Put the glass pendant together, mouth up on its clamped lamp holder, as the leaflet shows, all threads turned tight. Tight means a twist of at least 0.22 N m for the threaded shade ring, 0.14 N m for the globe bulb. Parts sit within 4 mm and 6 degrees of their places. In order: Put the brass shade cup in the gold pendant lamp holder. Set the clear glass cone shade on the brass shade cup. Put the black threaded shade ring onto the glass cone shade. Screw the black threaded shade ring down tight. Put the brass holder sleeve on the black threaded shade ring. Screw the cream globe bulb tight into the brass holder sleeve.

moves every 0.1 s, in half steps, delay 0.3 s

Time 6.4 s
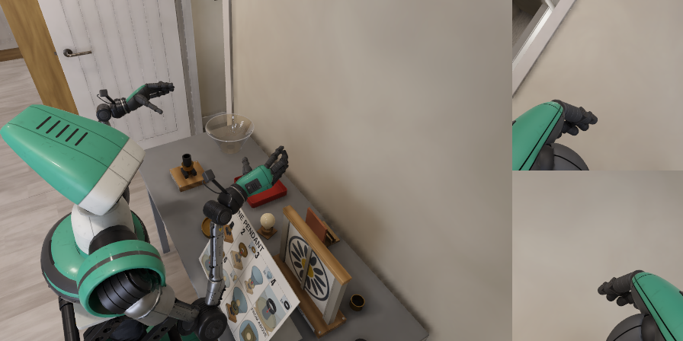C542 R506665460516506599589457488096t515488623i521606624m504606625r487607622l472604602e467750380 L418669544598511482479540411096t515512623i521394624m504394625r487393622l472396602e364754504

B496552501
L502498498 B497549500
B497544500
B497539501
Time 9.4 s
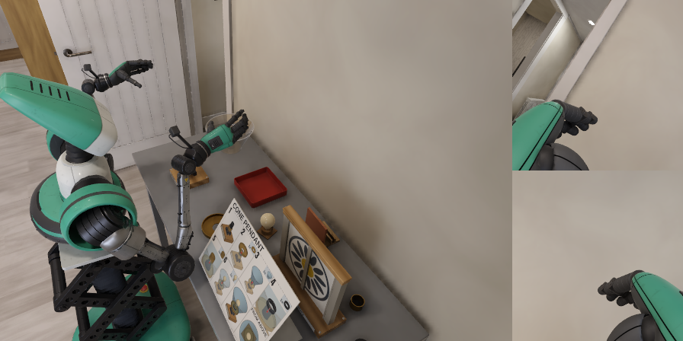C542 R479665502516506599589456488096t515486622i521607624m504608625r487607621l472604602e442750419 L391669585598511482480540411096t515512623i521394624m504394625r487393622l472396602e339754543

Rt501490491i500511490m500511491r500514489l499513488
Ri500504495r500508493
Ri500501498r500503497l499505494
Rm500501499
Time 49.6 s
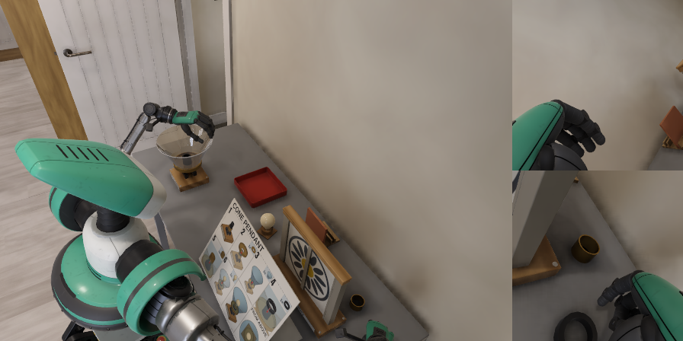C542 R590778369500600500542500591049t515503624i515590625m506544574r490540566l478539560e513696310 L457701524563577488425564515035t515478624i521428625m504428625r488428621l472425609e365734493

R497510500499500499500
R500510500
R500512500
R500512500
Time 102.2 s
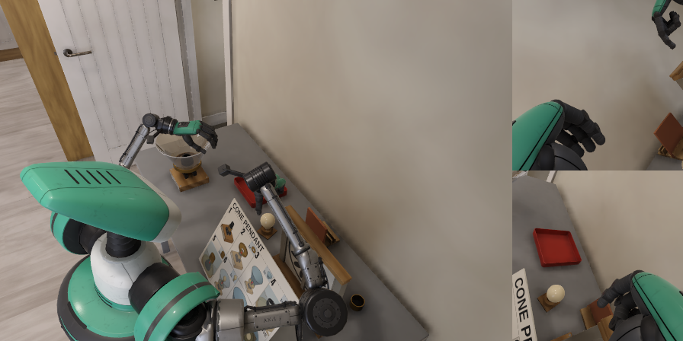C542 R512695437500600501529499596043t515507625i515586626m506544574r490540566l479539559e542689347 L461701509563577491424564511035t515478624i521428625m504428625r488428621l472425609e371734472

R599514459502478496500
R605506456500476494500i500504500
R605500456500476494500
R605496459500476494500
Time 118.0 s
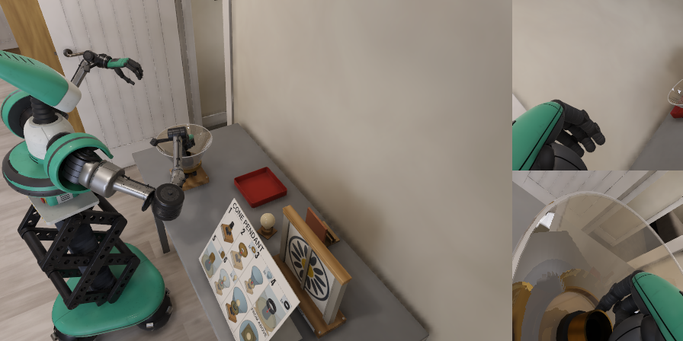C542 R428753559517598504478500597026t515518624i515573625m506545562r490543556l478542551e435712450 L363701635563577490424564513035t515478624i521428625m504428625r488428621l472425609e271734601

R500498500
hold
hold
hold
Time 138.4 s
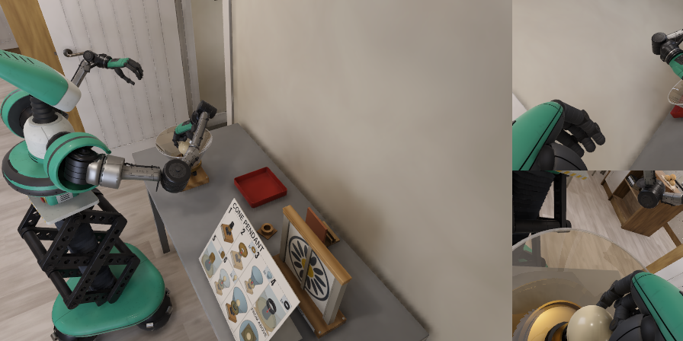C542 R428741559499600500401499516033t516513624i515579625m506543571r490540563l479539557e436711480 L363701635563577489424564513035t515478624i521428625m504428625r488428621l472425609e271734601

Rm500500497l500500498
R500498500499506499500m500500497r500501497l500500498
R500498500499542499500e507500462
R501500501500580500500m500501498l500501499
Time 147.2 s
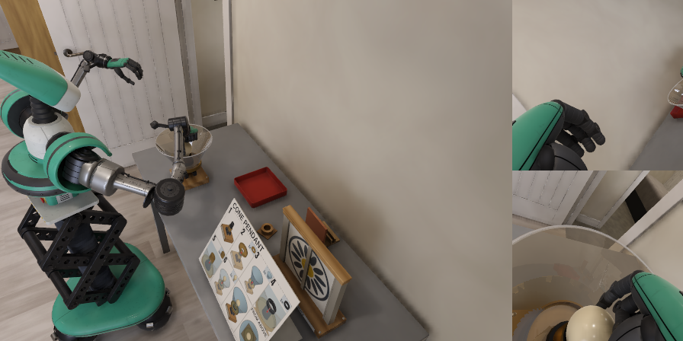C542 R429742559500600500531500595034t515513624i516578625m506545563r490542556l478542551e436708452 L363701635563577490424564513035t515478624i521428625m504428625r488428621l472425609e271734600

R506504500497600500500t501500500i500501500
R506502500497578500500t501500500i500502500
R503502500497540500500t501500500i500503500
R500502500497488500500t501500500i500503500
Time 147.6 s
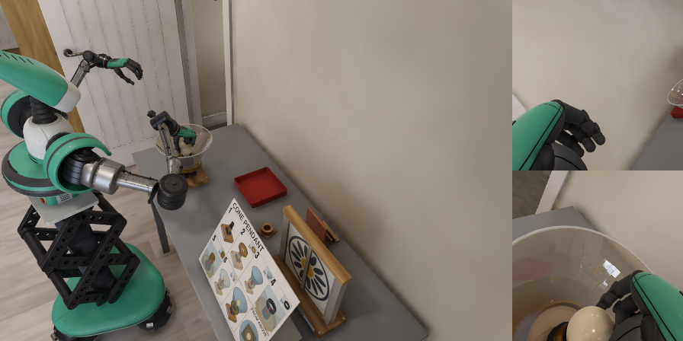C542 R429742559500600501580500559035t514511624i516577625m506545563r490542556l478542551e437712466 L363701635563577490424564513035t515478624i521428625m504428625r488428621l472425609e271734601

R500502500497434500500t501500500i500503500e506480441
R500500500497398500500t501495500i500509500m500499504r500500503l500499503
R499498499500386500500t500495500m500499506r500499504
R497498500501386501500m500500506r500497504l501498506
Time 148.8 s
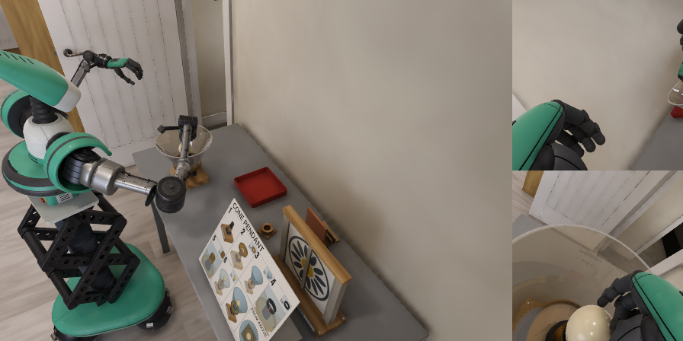C542 R428742560500600500451501587047t515505624i515589625m506544573r490540565l478540558e437709460 L363701635563577490424564513035t515478624i521428625m504428625r488428621l472425609e271734601

R499500499500442500500t501517499i501484499m500500497r500500497l501500497
R499500499500478500500t501519498i502481498m500500497
Rt500518498m500500497r500500497l500500497
Rt501520497i502481497m500500497r500500497
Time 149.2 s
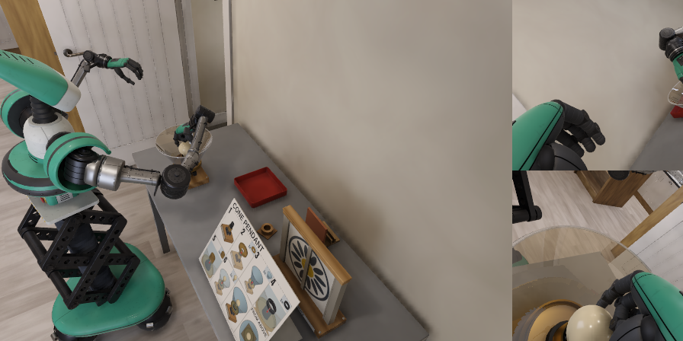C542 R428742559499600500404499529034t516513624i515580625m506544572r490540564l479539558e437710475 L363701635563577490424564513035t515478624i521428625m504428625r488428621l472425609e271734600

Rm500500497l500500498
Rm500500497r500500497l500501498
R500498500500514500500m500500497l500501498
R500500500499552499500
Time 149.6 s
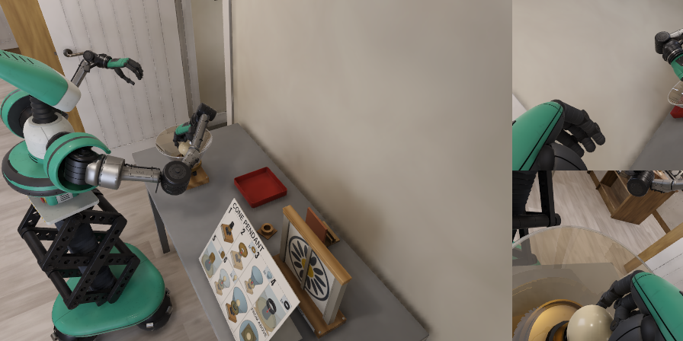C542 R428742559499600500404499527033t515514624i515579625m506544569r491540561l479539555e437710476 L363701635563577490424564513035t515478624i521428625m504428625r488428621l472425609e271734600

R500500500499584499500m500500497r499501498l500501498e505498422
R500498500500598500500
R501500501501598501500
R501500501500598500500i501482497m500501499r500501499l500501499
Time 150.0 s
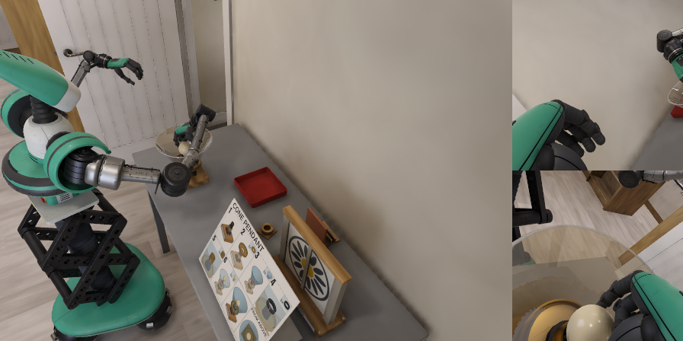C542 R428742559500600499413501549033t515514624i516579625m506544565r491540558l479540553e438710468 L363701635563577489424564513035t515478624i521428625m504428625r488428621l472425609e271734600

R501500501500600500500
R501500501500600500500
R501502501500600503500r500502499
R503502503499600501500
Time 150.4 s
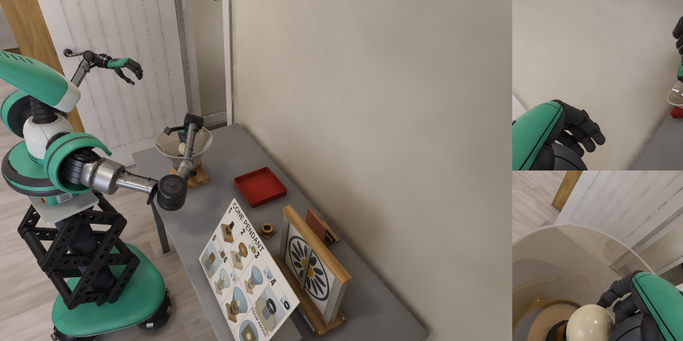C542 R429742559500600500466501594033t516513624i515579625m506544563r490541557l478542551e437707453 L363701635563577489424564513035t515478624i521428625m504428625r488428621l472425609e271734600

R503502503499600501500
R504502501499600499500e507512552
R504502501499602499500t501513499i501490499
R504502501497602500500t500502500i500499500
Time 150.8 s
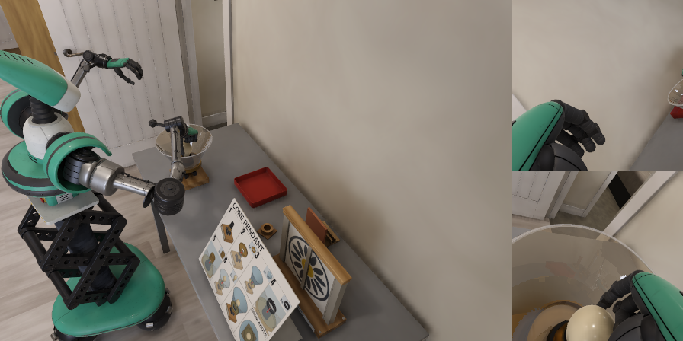C542 R429742559499600500537500593034t515513624i515578625m506545563r490543556l478542551e437708454 L363701635563577490424564513035t515478624i521428625m504428625r488428621l472425609e271734600

R506502500497586500500t501500500i500501500
R503502500497548500500t501500500i500502500
R503502500497500500500t501500500i500503500
R501502501497444500500t501500500i500504500e506482452
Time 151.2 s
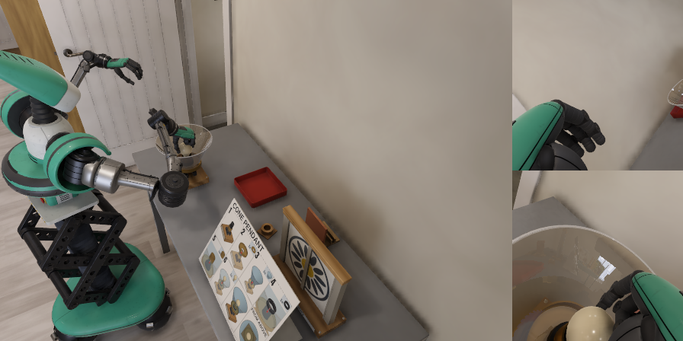C542 R429742559500600501591500541037t514509624i515578625m506545563r490543556l478542551e437712469 L363701635563577490424564513035t515478624i521428625m504428625r488428621l472425609e271734601

R500500500499406499500t501495500i500508500m500499503r500498502l500499502
R499498499500390500500t500495500i500508500m500499506r500499504l500499503
R499498499500388500500m500500506r500498507l501498506
R497498500501388501500t500499500m500500506l500499504
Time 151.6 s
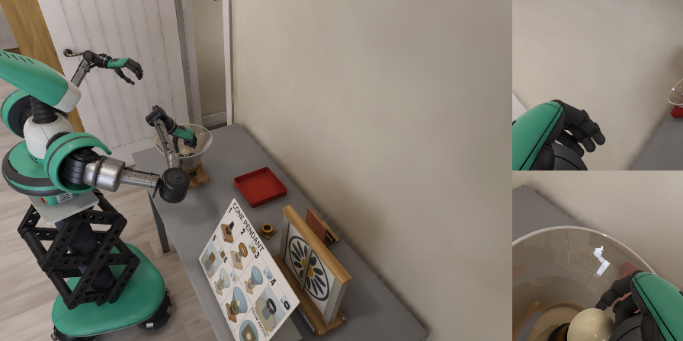C542 R429742560500600500581500558041t516507624i515582625m506545563r490543556l478542551e438710462 L363701635563577489424564513035t515478624i521428625m504428625r488428621l472425609e271734601

R499498501501390501500t500501500m500500506r500500503l500500502
R500498500503392500500r500500502l500500502
R500498500503392500500r500500502
R499498499501390501500m500500502
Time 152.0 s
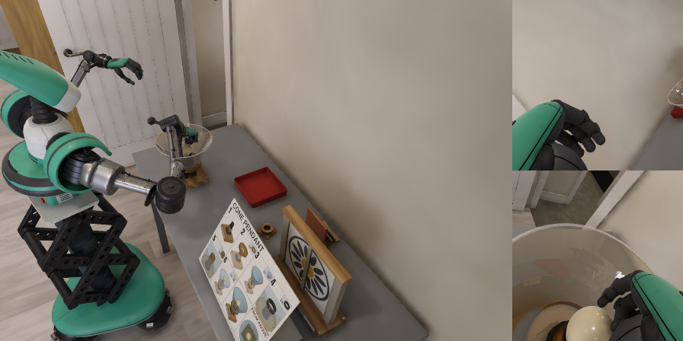C542 R428742560500600499515501599048t515503624i515589625m506544571r490541563l478540556e437707452 L363701635563577490424564513035t515478624i521428625m504428625r488428621l472425609e271734601

R497500500501388501500t500503500i500496500r500499502l501499502e507508575
R497500500501386501500m500500501
R499500499500396500500t500508500i500491500m500500498r500500499l501500500
R499500499500434500500t500515500i501485500m500500497r500500497l501500497
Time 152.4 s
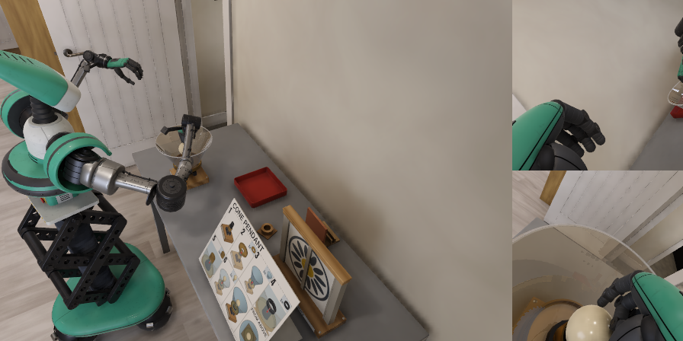C542 R428742559500600500441500580047t515504624i515589625m506544574r490541565l478540558e438709462 L363701635563577490424564513035t515478624i521428625m504428625r488428621l472425609e271734601

R499500499500474500500t501520498i502481498m500500497
Rt501519498i502482498m500500497r500500497l500500497
R501500499499514499500t501519497i502482497m500500497r500500497
R500500500499554499500i501481497m500500497r500500497l500500498
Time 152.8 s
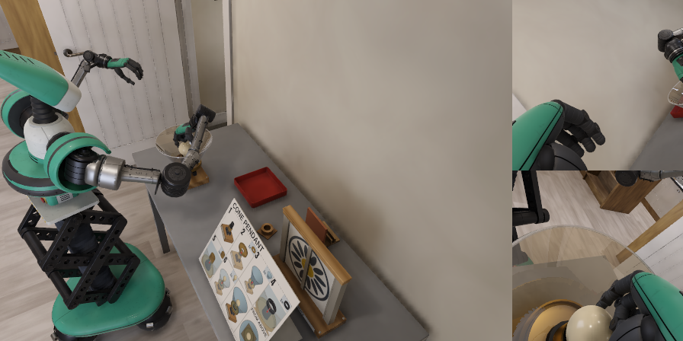C542 R428742560499600500406499533034t516512625i515579625m506544572r490540564l479539557e437709474 L363701635563577489424564513035t515478624i521428625m504428625r488428621l472425609e271734601

R500500500499590499500m500500497r500500497l501501498e503494418
R501500499500608500500m500500497l501501498
R503500500500612500500t501519497i502482497m500500497r500501497l500501498
R501500501500610500500
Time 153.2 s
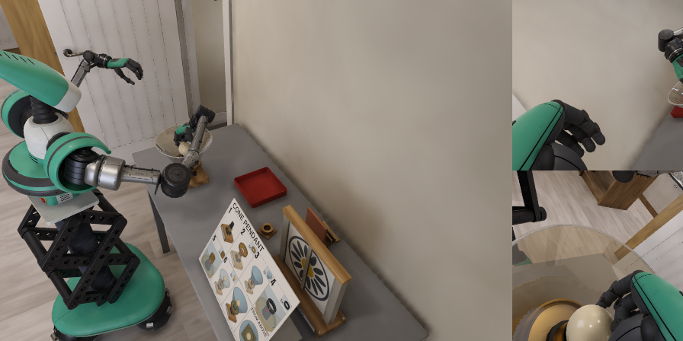C542 R428742560500600500416500555033t515513624i515578625m506544568r490540560l479539555e438709466 L363701635563577489424564513035t515478624i521428625m504428625r488428621l472425609e271734601

R501500501500608500500m500501498l500501499
R501502501500608500500m500501498r499501499l500501499
R501502501500608500500
R503502500499610501500
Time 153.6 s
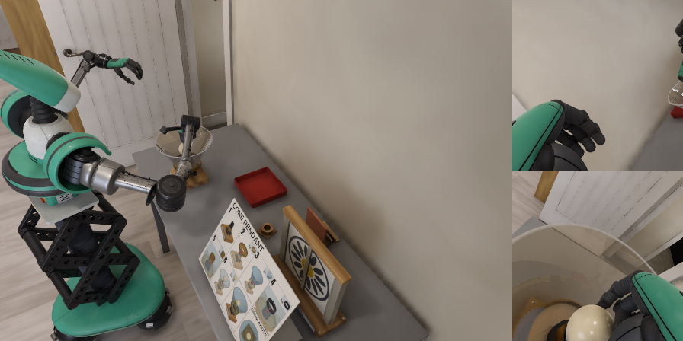C542 R429742559500600500480500598033t515512624i515578625m506544565r491541557l479540552e437706452 L363701635563577490424564513035t515478624i521428625m504428625r488428621l472425609e271734601

R504502501499612501500t502516498i501486498r500501499
R504502501497614500500t501506500i500495500e505518588
R503502500497610500500t501500500i500501500r500499500
R503502500497574500500t501500500i500502500r500499501
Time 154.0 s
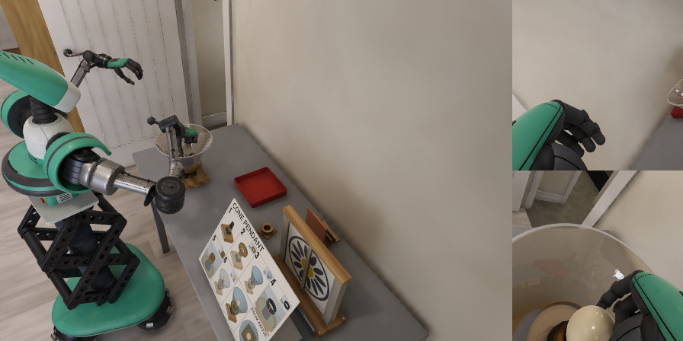C542 R429742559499600501563500578035t515511624i515577625m506545563r490542556l478541551e437708458 L363701635563577490424564513035t515478624i521428625m504428625r488428621l472425609e271734601

R503502500497526500500t501500500i500503500
R503500500497466500500t500499500i500503500
R500498500499418499500t501497500i500506500m500500501r500500501l500500501
R499498499499394499500t500495500i500508500m500499506r500500502l500500503e502474411
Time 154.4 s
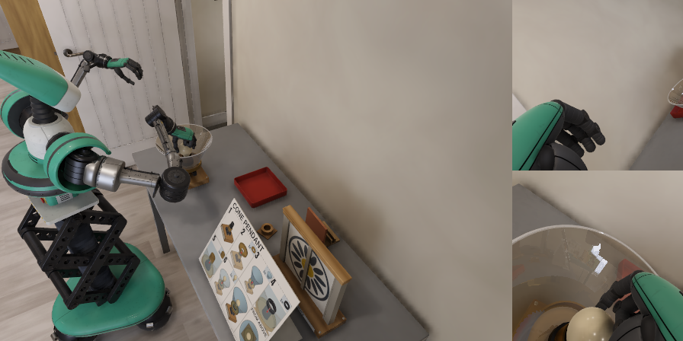C542 R429743559499600501593500536038t514509624i515578625m506545563r490541557l478541551e437711470 L363701635563577489424564513035t515478624i521428625m504428625r488428621l472425609e271734601

R497500500500388500500t500495500i500507500m500498507r500499506l500499503
R499498501501388501500t500499500m500499507r500499505l501498505
R499498501501390501500m500500505r500500503
R499496501503392500500t500502500m500501504r500500502l500500503
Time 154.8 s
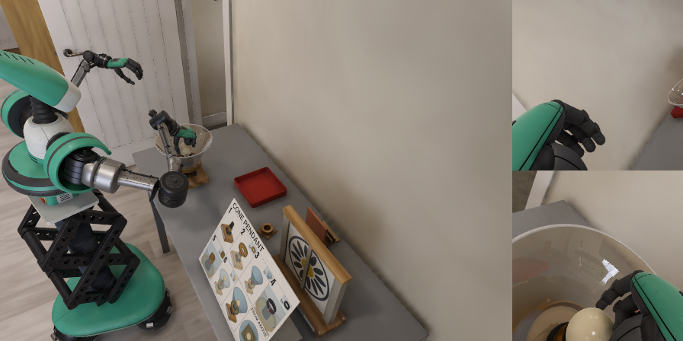C542 R429743559500600499551501586047t515503624i515587625m506543568r490541560l478541554e437707456 L363700635563577490424564513035t515478624i521428625m504428625r488428621l472425609e271734601

R497498500503394500500r500500502l500500502
R497498500503392503500r500500502
R497498500501390501500t500502500i500498500m500500501r500500502l500499501
R497500500501388501500e505508582
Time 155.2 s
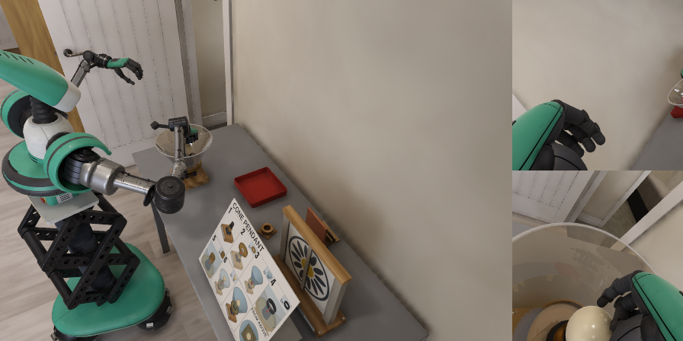C542 R429743560501600499476501597047t515504624i515589625m506544573r490540564l478540558e437706453 L363701635563577490424564513035t515478624i521428625m504428625r488428621l472425609e271734601

R499500499501390501500t500508500i500492500m500500499r500500499
R499500499500418500500t500513500i500487500m500500497r500500497l501501497
R499500499500460500500t501520498i501481498m500500497
R499498499500488500500t501519498i502483498m500500497r500500497
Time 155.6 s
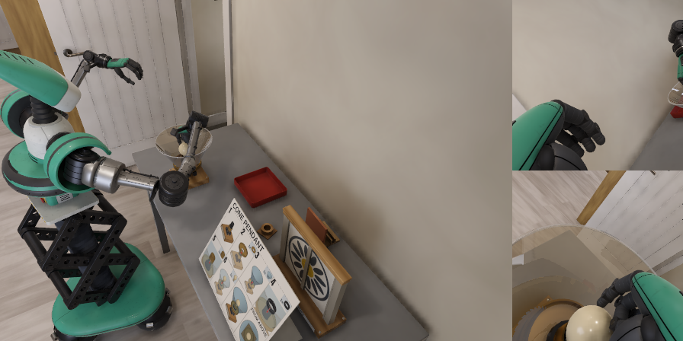C542 R428743559500600500419500559044t515506624i515587625m506543574r490540566l478539559e438708469 L363701635563577490424564513035t515478624i521428625m504428625r488428621l472425609e271734601

Rt501520497i502482497m500500497r500500497l500500498
Ri502481497m500500497l500500498
Rm500500497r500500497l500501498
Rt502520497m500500497l501501498
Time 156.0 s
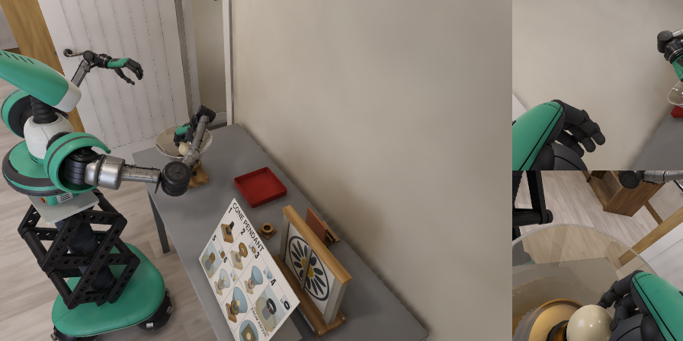C542 R428743559499600500406499534033t515513624i515579625m506544570r490540562l479540556e438708474 L363701635563577490424564513035t515478624i521428625m504428625r488428621l472425609e271734601

R500498500499528499500t502524495i502476495m500500497r500501497l500501498
R500498500499568499500t502525495m500500497l500501498
R500498500500592500500m500501498e502492417
R501498501500598500500m500501498r499501499l500501499
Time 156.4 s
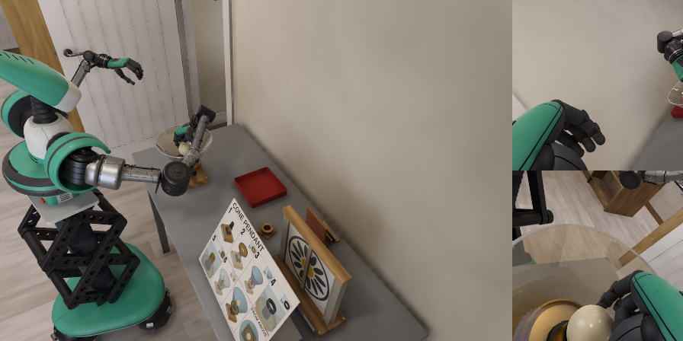C542 R428743559499600500407499536033t515513624i515579625m506544566r490540559l479541553e438709472 L363701635563577489424564513035t515478624i521428625m504428625r488428621l472425609e271734601

R501498501500600500500
R501500501500600500500
R501500501500600500500r500501499l500500499
R501500501500600500500
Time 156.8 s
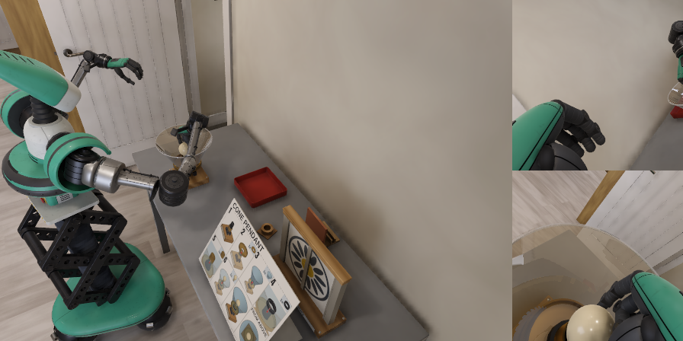C542 R428743559500600499447501585033t515514624i515578625m506545563r490541557l478542552e438706456 L363701635563577490424564513035t515478624i521428625m504428625r488428621l472425609e271734601

R501500501500600500500
R503502503499600501500
R504502501499600501500
R504502501497600500500t502524496i503480496r500501500
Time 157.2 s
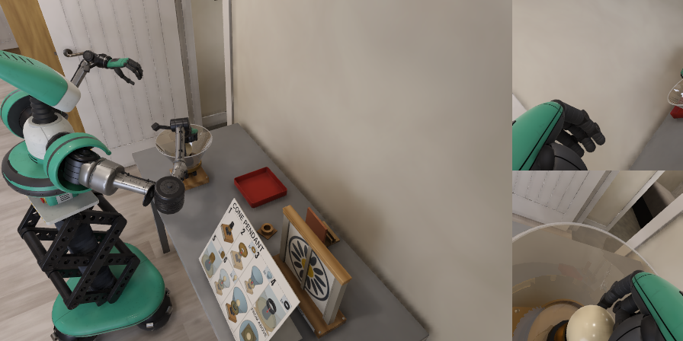C542 R429743559500600500525500597033t515513624i515578625m506545563r490542556l478542551e437705451 L363701635563577490424564513035t515478624i521428625m504428625r488428621l472425609e271734601

R504502501497602500500t501511499i501491499e504516583
R504502501497600500500t500501500i499501500r500499500
R503502500497572500500t501500500i499502500r500499500
R503502500t501500500i500503500
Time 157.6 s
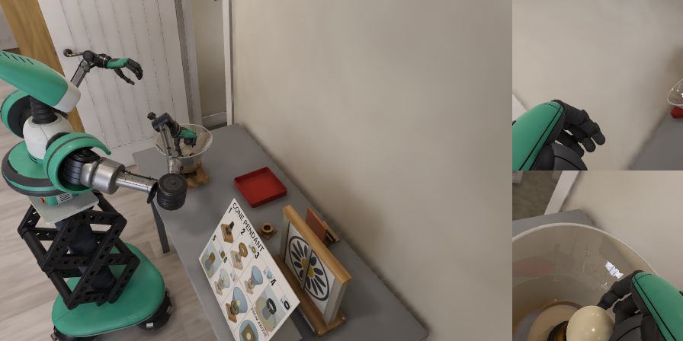C542 R429743559499600501577500564034t514512624i515577625m506545563r490543556l478542551e438709464 L363701635563577490424564513035t515478624i521428625m504428625r488428621l472425609e271734601

R503500500497478500500t502500500i501503500
R501500499497432500500t502499500i500504500
R500500500499404499500t501495500i500509500m500499505r500499504l501498504e505478414
R499500499499396499500t500495500m500499506r500499503l500499503
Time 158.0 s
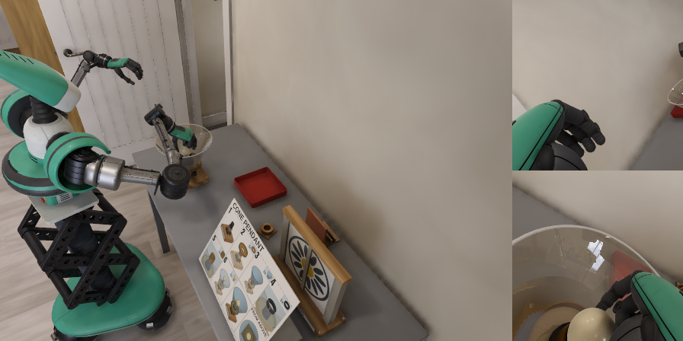C542 R429743560500600501595500530039t513508624i515579625m506545563r490542556l478542551e437710471 L363701635563577489424564513035t515478624i521428625m504428625r488428621l472425609e271734601

R499498499500394500500t500497500m500500507r500499507l501498505
R497500500501394501500t500501500m500500506l500499503
R499498501501394501500m500500505
R500498500501394501500r500500502l500500502
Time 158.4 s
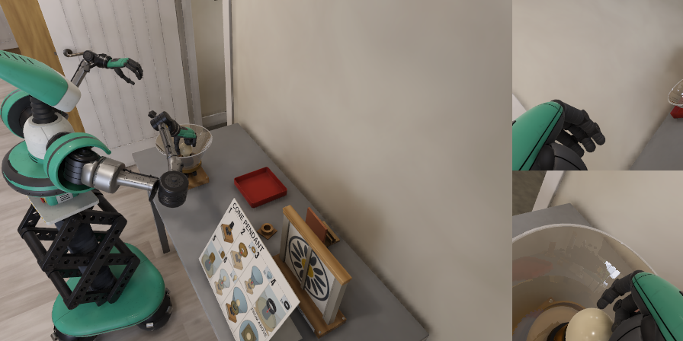C542 R429743560500600499556500583048t515503624i515588625m506544568r490541559l478541554e438706455 L363701635563577490424564513035t515478624i521428625m504428625r488428621l472425609e271734601

R500498500501394501500m500500502r500500502
R497500500501394501500t500502500i500498500r500500502l501500503
R497500500501394501500t500503500i501496500e505510559
R497500500501396501500t500510500i501490500m500500499r500500499l501500500
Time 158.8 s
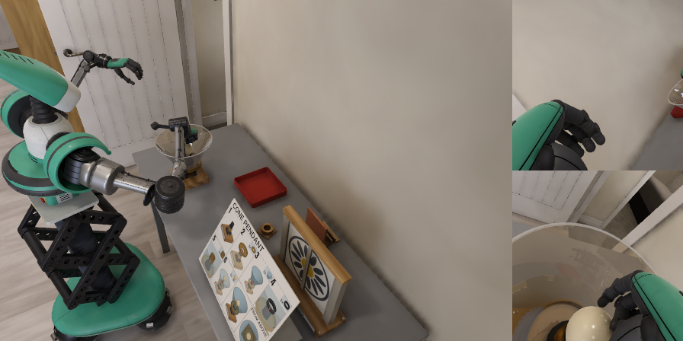C542 R429743559501600499474501597047t515505624i515589625m506544573r490540565l478539558e437706453 L363701635563577490424564513035t515478624i521428625m504428625r488428621l472425609e271734601

R499500499501424501500t500517499i501483499m500500497r500500497l500500497
R499498499501462501500t501525497i501476497
R500498500t501524496i502478496m500500497r500500497l501500497
R500498500500502500500t501526495i502476495m500500497r500500497
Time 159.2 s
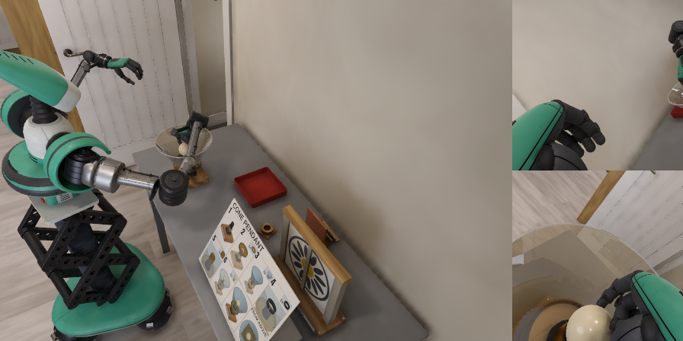C542 R428743560500600500421500561037t515511624i516581625m506544573r490540565l479539559e438708466 L363701635563577490424564513035t515478624i521428625m504428625r488428621l472425609e271734600

R500498500500524500500i503476495m500500497l501501498
R500498500499552499500m500500497r500500497l500500498
R500498500499568499500m500500497l500500498
R500498500500572500500m500500497r500501497l500500498e499484445
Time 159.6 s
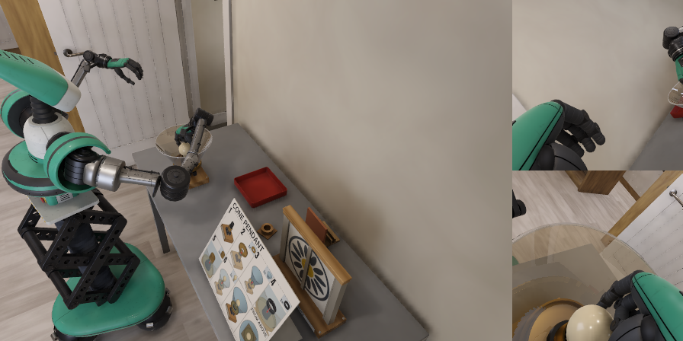C542 R428743559499600500417499556033t515514624i515579625m506544569r490540561l479540555e438708466 L363701635563577490424564513035t515478624i521428625m504428625r488428621l472425609e271734600

R500498503501564501500
R500498503500552500500m500501498l500501499
R500498503500546500500m500501498r499501498l500501499
R501498501500544500500
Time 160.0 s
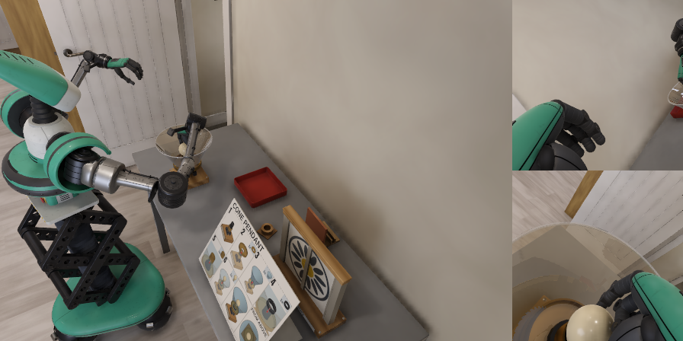C542 R428743559500600500452500588033t515514624i516579625m506544565r490541558l479540553e438706455 L363701635563577489424564513035t515478624i521428625m504428625r488428621l472425609e271734601

R501500501500544500500
R501500501500544500500t503526495r500502499l500501499
R501500501499544499500
R501500501499544499500
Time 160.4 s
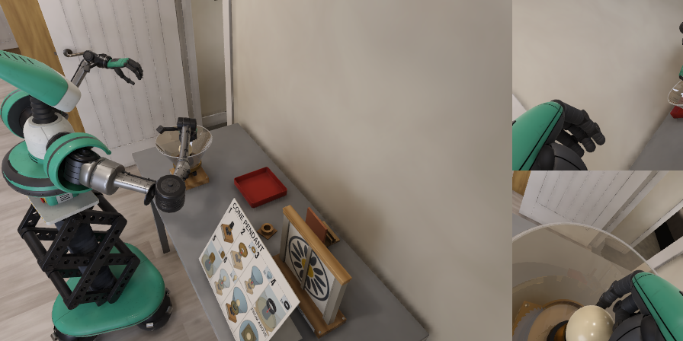C542 R429743559499600500487500599034t514513624i516578625m506545563r490542556l478541551e437704451 L363701635563577490424564513035t515478624i521428625m504428625r488428621l472425609e271734601

R503500503500546500500t507526495
R504500501500546500500
R504500501499536499500
R501500501497526500500t508527496i500479496
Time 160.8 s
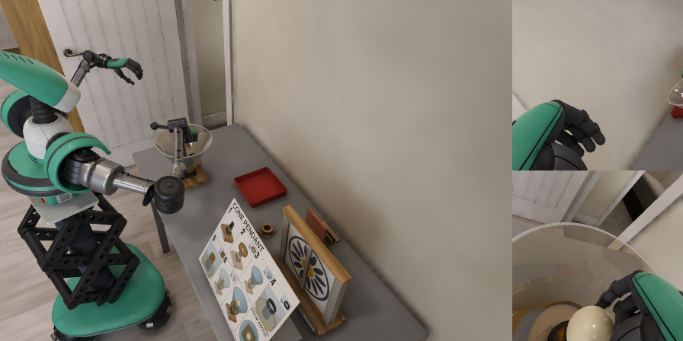C542 R428743559500600501515499599034t511512624i517577625m506545563r490543556l478542550e437704451 L363701635563577490424564513035t515478624i521428625m504428625r488428621l472425609e271734601

R500500500500494500500t510527496
Rt513527496
hold
hold
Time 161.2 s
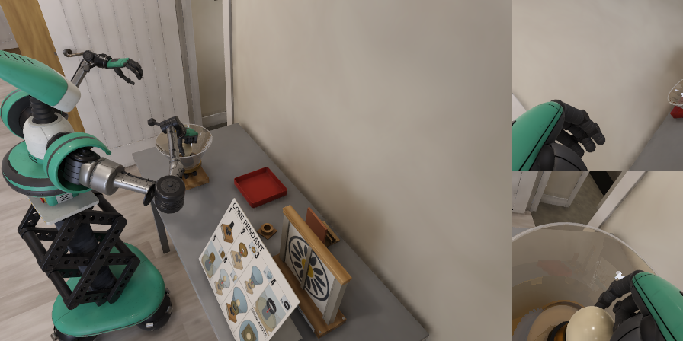C542 R429743560500600501535500594033t509512624i517577625m506545563r490543556l478542550e437705452 L363701635563577490424564513035t515478624i521428625m504428625r488428621l472425609e271734601

hold
Rt507518498i500486498
Rt502504500i500497500
R499500501500500500500t500499500i500501500
Rt500499500i500501500
Rt501499500i500502500
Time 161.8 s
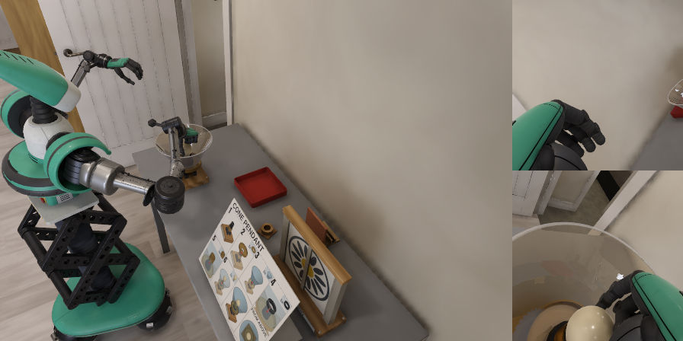C542 R429743559500600501528499596035t512511624i516578626m506545563r490543556l478542550e437705451 L363701635563577490424564513035t515478624i521428625m504428625r488428621l472425609e271734601

R500498500t501498500i500502500
R500488500t502495500i500507500m500499503r500499502l500499501
R500472500500502500500t503492500i500509500m500500506r500496504l501498505
R501448499t502496500i499507500m500500506r500499505l500499504
R503426497m500500506r500499503l501498504
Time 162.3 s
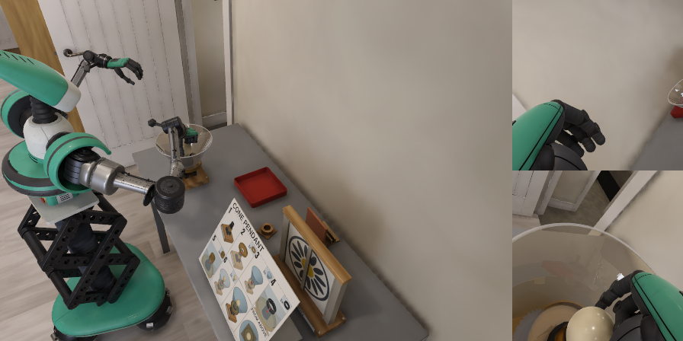C542 R429742560500600501528499596041t512507624i516582626m506544564r490543556l478542551e437705451 L363701635563577490424564513035t515478624i521428625m504428625r488428621l472425609e271734601

R514414486t501501500m500499505r500501504l501499504
R530412470i500501500m500499504l501499504
R551422452m500500502r500501503
R564434440r500500502
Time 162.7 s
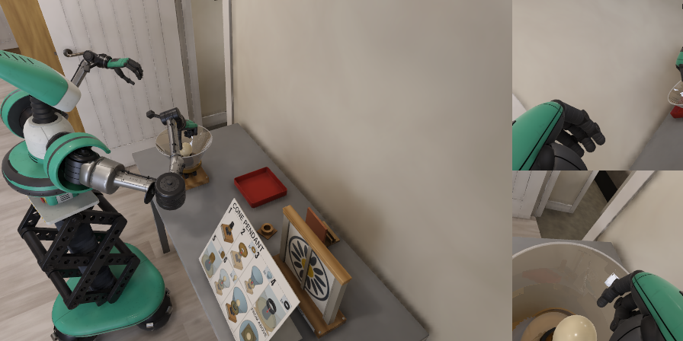C542 R430729559500600501529499596048t515503624i515589626m506544572r490541562l479539556e438701452 L363701635563577490424564513035t515478624i521428625m504428625r488428621l472425609e271734601

R574446433l500500501
R575452431r500499501
R570458437r500499501e483476452
R560462447
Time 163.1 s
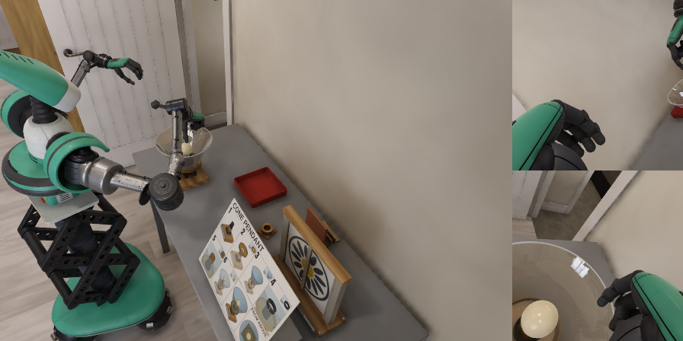C542 R443714547500600501529499596048t515504624i515589626m506543574r490541565l479539559e436695443 L363701635563577489424564513035t515478624i521428625m504428625r488428621l472425609e271734601

R543472461500500500500
R526482478
R511492489
R503496497
